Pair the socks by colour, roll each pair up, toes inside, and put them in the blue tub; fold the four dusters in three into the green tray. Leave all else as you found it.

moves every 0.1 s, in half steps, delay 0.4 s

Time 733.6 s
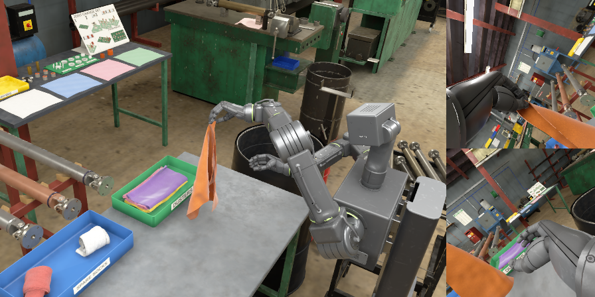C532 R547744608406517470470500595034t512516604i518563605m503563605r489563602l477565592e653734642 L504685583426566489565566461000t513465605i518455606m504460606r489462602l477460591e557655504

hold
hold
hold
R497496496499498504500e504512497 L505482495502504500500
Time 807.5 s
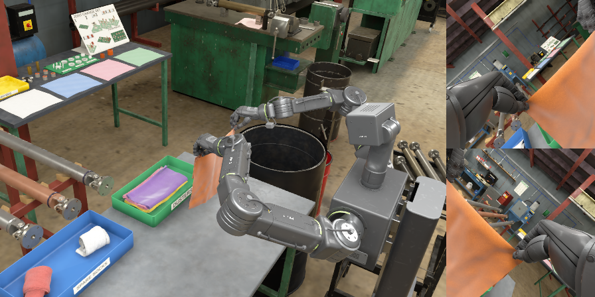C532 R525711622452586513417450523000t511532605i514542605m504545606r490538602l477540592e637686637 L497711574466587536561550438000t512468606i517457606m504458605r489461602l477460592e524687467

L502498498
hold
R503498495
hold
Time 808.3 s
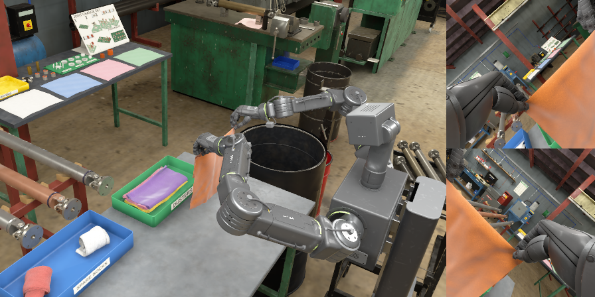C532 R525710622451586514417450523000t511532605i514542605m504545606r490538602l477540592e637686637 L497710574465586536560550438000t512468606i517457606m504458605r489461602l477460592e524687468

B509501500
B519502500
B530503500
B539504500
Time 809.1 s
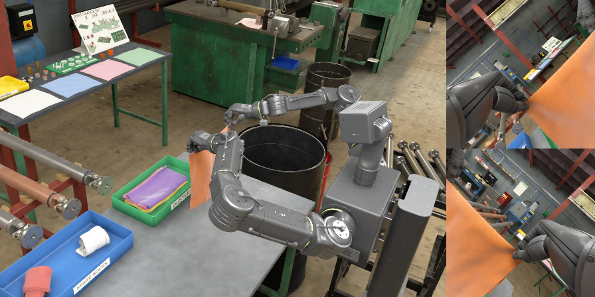C532 R518710625451586514417449523000t511532605i514542605m504545606r490538602l477540592e630686640 L489710578465586536560550438000t512468606i517457606m504458605r489461602l477460592e518687471

B547504500
B541504500
B533504500
B524503500
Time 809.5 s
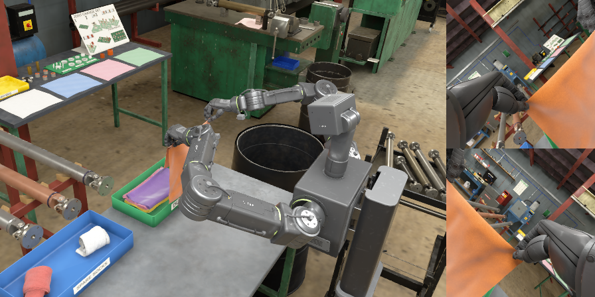C532 R498710635452586514417450523000t511532605i514542605m504545606r490538602l477540592e612686649 L469710587465587536560550438000t512468606i517457606m504458605r489461602l477460592e499687480

B513501500
hold
hold
hold
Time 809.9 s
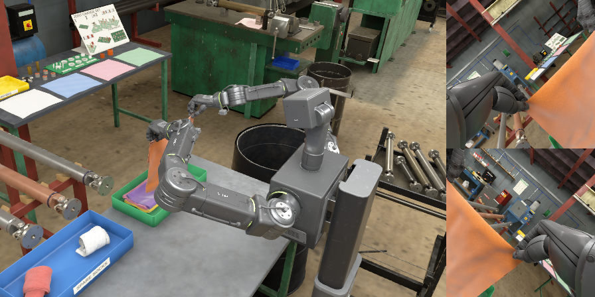C532 R483711642452586513417450523000t511532605i514542605m504545606r490538602l477540592e596686657 L454711594465587536560550438000t512468606i517457606m504458605r489461602l477460592e483687487

hold
hold
hold
hold
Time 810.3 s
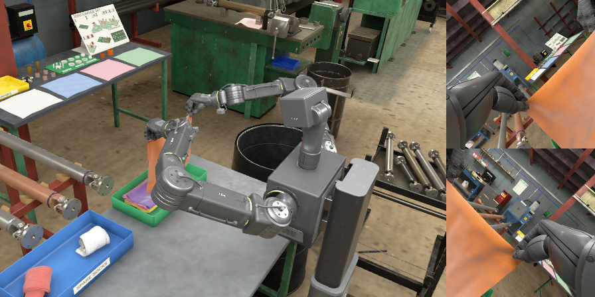C532 R482710642451586514417449523000t511532605i514542605m504545606r490538602l477540592e594686658 L453710595465586536560550438000t512468606i517457606m504458605r489461602l477460592e480686488

hold
R504498497 L504498497
hold
hold
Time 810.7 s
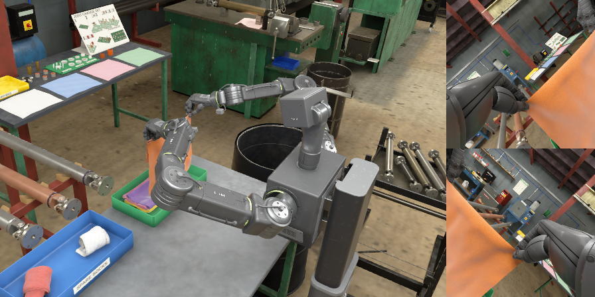C532 R481711643452586514417450523000t511532605i514542605m504545606r490538602l477540592e593686658 L452711595465587536560550438000t512468606i517457606m504458605r489461602l477460592e480687488

hold
hold
hold
hold
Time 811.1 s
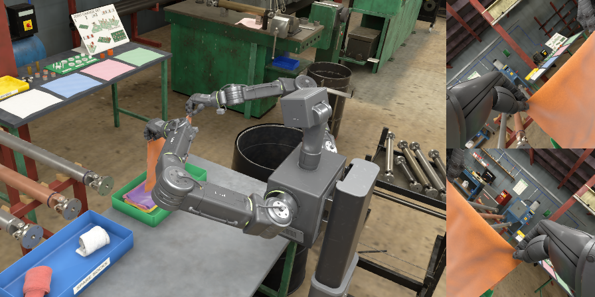C532 R481710642451586514417450523000t511532605i514542605m504545606r490538602l477540592e593686658 L453710595465586536560550438000t512468606i517457606m504458605r489461602l477460592e480687488

hold
hold
hold
hold
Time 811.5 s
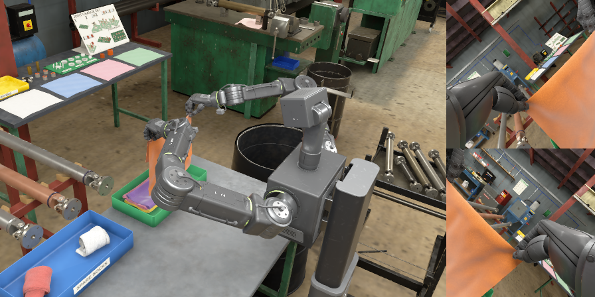C532 R481710642451586514417450523000t511532605i514542605m504545606r490538602l477540592e593686658 L453710595465586536560550438000t512468606i517457606m504458605r489461602l477460592e480687488

hold
hold
hold
hold
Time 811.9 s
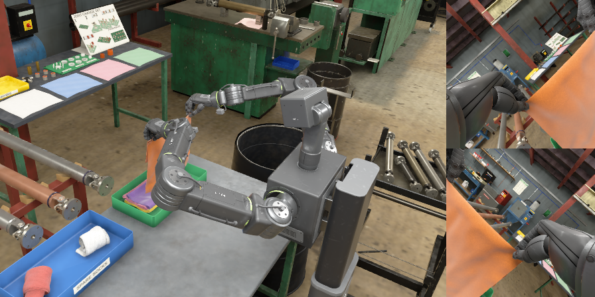C532 R481710642451586514417450523000t511532605i514542605m504545606r490538602l477540592e593686658 L453710595465586536560550438000t512468606i517457606m504458605r489461602l477460592e480687488

hold
hold
hold
hold
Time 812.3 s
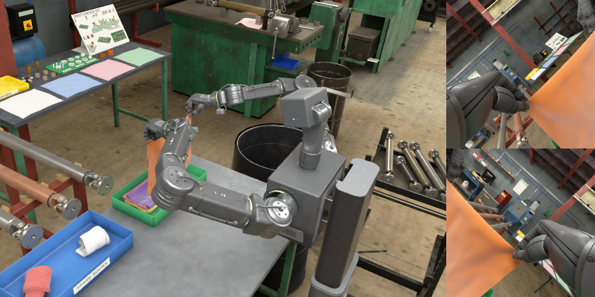C532 R481710642451586514417450523000t511532605i514542605m504545606r490538602l477540592e593686658 L453710595465586536560550438000t512468606i517457606m504458605r489461602l477460592e480687488

hold
hold
hold
hold
